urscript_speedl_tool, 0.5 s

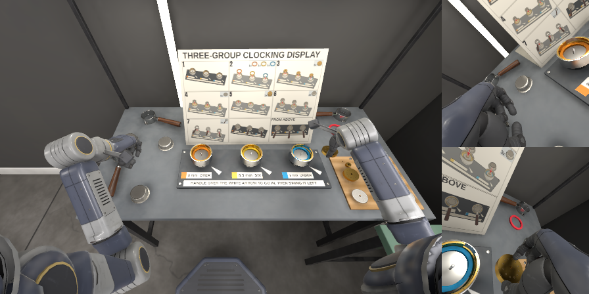R 407 556 406, 9 100 -1, 55 -4 83, 25, tips 16 18 124, 15 72 125, 6 45 63, -10 43 56, -22 42 51. L -293 539 349, 0 100 1, -19 1 -98, 4, tips 18 -33 106, 18 -61 108, 7 -43 74, -10 -40 66, -21 -39 60. Base. Head 0 53. Camera 660, 0 80 60, 100 0 0

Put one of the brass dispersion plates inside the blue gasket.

speedl(in_tool([0.142, -0.055, 0.004, 0.08, 0.13, 0.18]), a=5) # right
rq_move(227) # right
set_thumb([0.000, 0.000, 0.000]) # right
set_index([0.000, 0.000, 0.000]) # right
set_middle([0.000, 0.000, 0.000]) # right
set_ring([0.000, 0.000, 0.000]) # right
set_little([0.000, 0.000, 0.000]) # right
speedl(in_tool([-0.001, 0.000, 0.000, 0.00, 0.00, 0.00]), a=5) # left
rq_move(243) # left
set_thumb([0.000, 0.000, 0.000]) # left
set_index([0.000, 0.000, 0.000]) # left
set_middle([0.000, 0.000, 0.000]) # left
set_ring([0.000, 0.000, 0.000]) # left
set_little([0.000, 0.000, 0.000]) # left
set_base([0.000, 0.000, 0.000])
set_head([0.00, 0.00])
